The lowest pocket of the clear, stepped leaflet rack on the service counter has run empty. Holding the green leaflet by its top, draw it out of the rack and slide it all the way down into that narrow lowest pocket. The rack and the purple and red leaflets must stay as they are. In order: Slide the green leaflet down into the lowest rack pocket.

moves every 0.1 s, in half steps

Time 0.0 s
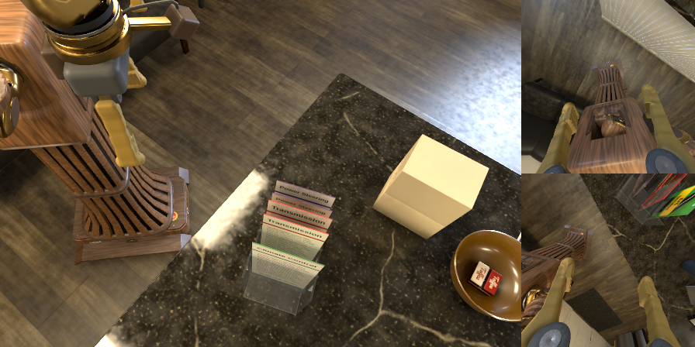C563 R464593316500600500512500401100e400571346 L445619413500600500512500401100e384571462

R492502502500500500490 L494500501
R502504495498502492500 L496498500
R515514485498508479484
R527524474497512468500
R532528467496514459490
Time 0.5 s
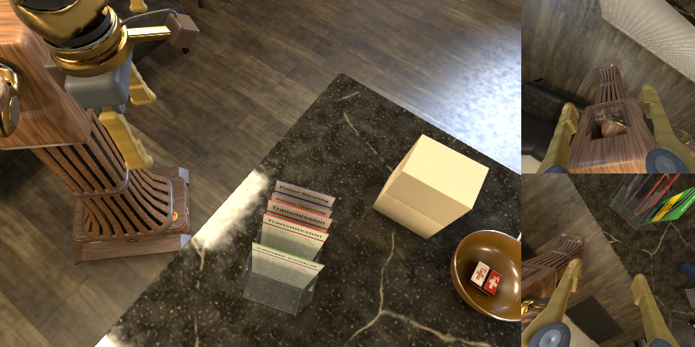C563 R468595314511599499508498400076e396570347 L445619413500600500512500401100e384571462

R538530464494516455500
R539530463494516454490
R541530462494516454500
R539530463494516455488e505500509
R539528463496516454500e513502516
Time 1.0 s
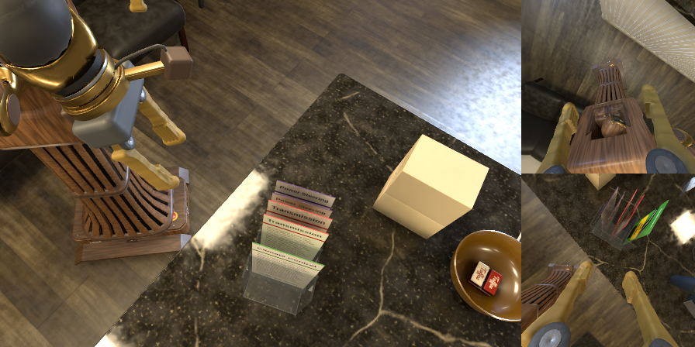C563 R477601306539592494497495400049e387567348 L445619413500600500512500401100e384571462

R538528461494516455489e523504522
R538528461494518454500e527506522
R538528461494518454497e531508520
R537526460494518454500e534508513
R537526460494516454500e537510505
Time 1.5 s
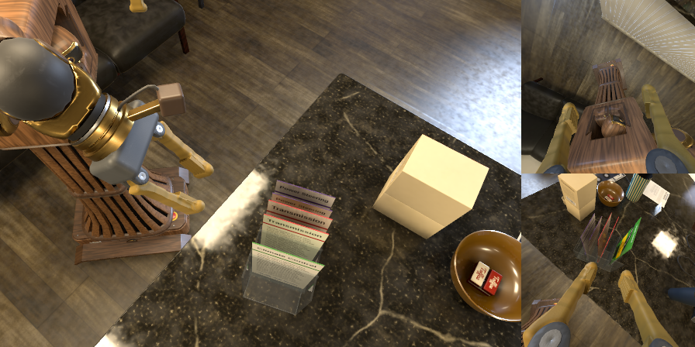C563 R485607299564575486484495401036e385566352 L445619413500600500512500401100e384571462

R535526459494516455500e534510491
R535528459494516455500e528510472
R536526461494518455500e529512460
R534524462494518455500e537514458
R522510468495514462500e535514468
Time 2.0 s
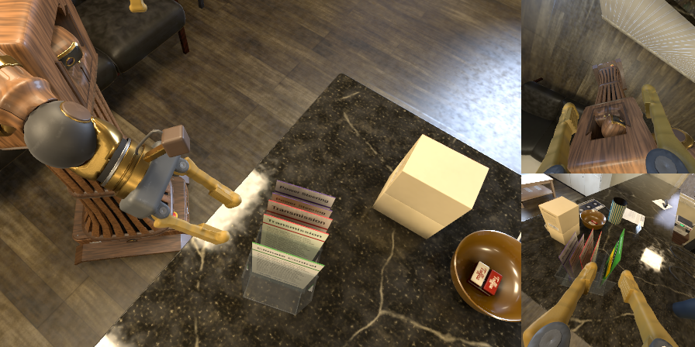C563 R495615292581554476473498404036e384566347 L445619413500600500512500401100e384571462

R506496477498510474500
hold
hold
R490478498
hold
R493476499
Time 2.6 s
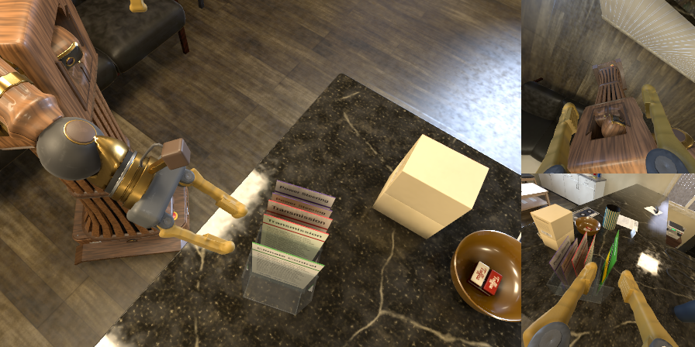C563 R496617290583549473469499405036e385567345 L445619413500600500512500401100e384571462

R497472495501500493500
R509472491502502490500
R522484486502502490500
R534500482500502491492
R542516480500500496500
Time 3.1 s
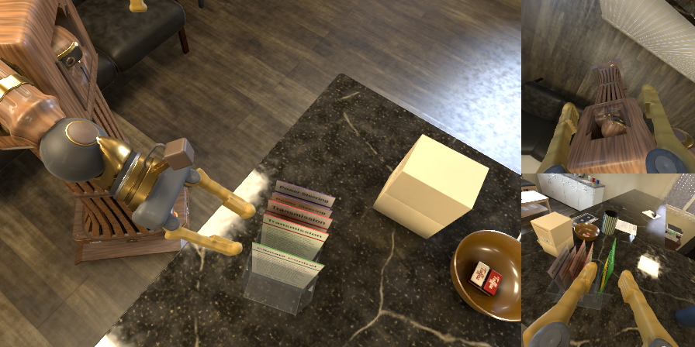C563 R499614288585545473469501405035e385567341 L445619413500600500512500401100e384571462

R544528481500500500485
R543528484500500500500
R538524487
R522516491
hold
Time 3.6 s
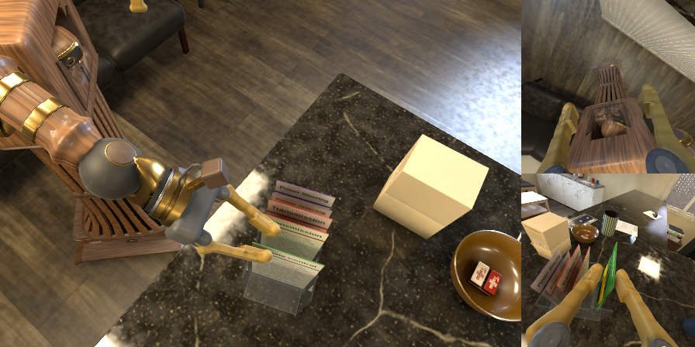C563 R508619285585545473469501405020e393571336 L445619413500600500512500401100e384571462

hold
R495500498500500500480
hold
R495500498
hold
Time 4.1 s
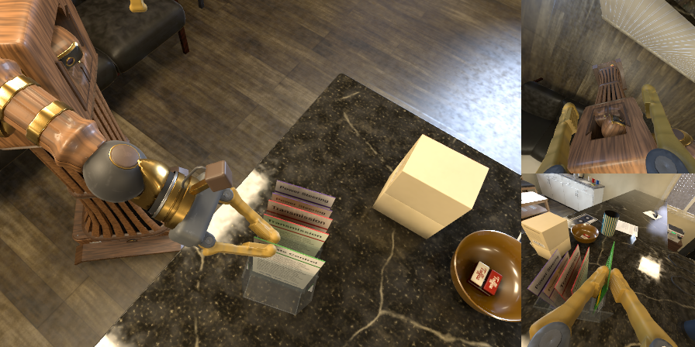C563 R509619285585545473469501405001e394571336 L445619413500600500512500401100e384571462

hold
hold
hold
hold
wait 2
R492498498
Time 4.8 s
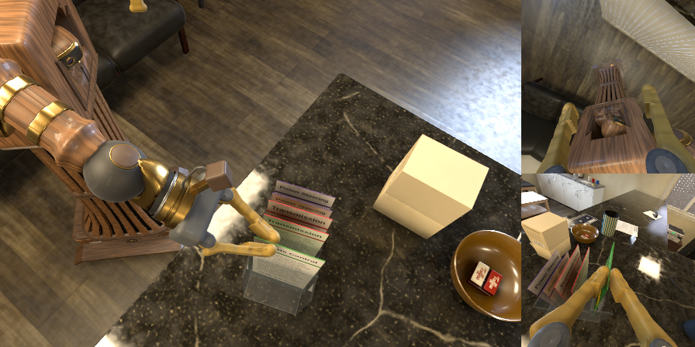C563 R509619285585545473469501405000e394571336 L445619413500600500512500401100e384571462

R490498498
hold
hold
hold
hold
R493478499
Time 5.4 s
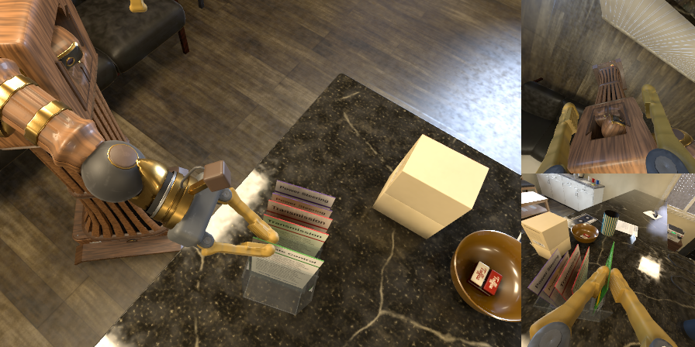C563 R508619285585545473469501405000e393571336 L445619413500600500512500401100e384571462

R493452499
R493420499
R495398503
R495386503
R495384503
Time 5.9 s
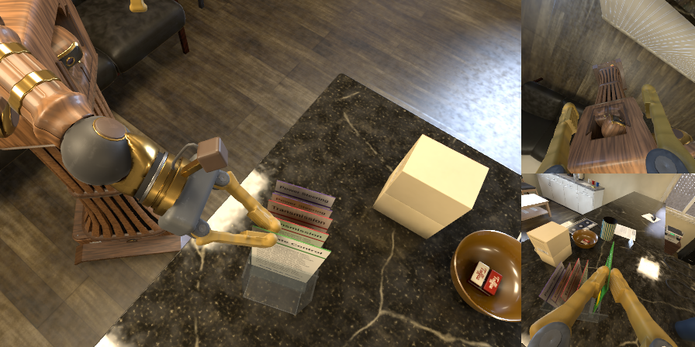C563 R508605285585545473469501405000e397570346 L445619413500600500512500401100e384571462

R494392501
R494406501e561528517
R494436501
hold
R495486498
